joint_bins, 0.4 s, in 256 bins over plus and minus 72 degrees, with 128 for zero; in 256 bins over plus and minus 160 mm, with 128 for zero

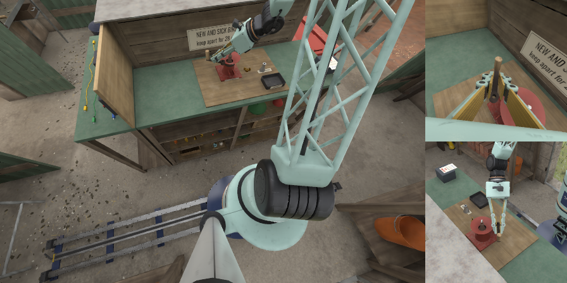R joints 20 38 120 85 43 31, 794 -27 156, 44 57 -70, 80 -60 1, 15. Torso joints 157. Camera 38 194 703, 40 -11 -91, -26 -97 0

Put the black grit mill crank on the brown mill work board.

123 137 143 170 128 92 0 128
